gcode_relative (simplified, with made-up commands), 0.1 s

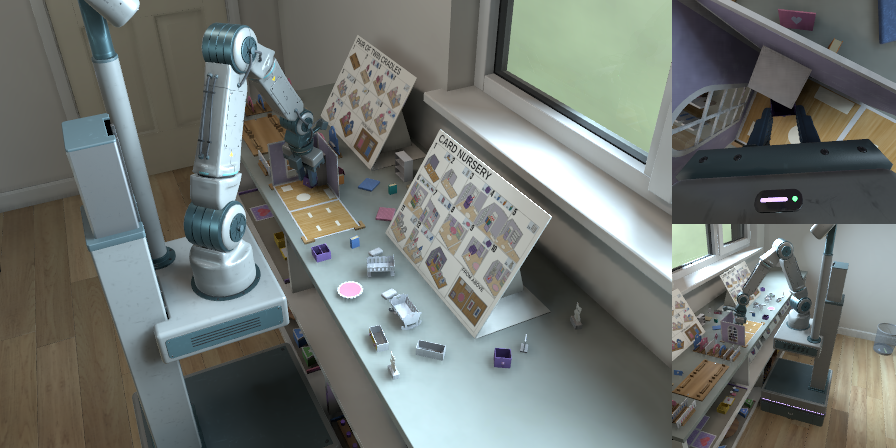R 383 304 755, 14 23 -96, 50 -86 -13, 31. Base. Camera -110 -1229 1710, 29 77 -57, 92 -38 -5

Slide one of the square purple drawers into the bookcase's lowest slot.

G91 G1 X-0.3 Y-0.8 Z-0.6 A-0.7 B-1.4 C0.5 S26.7
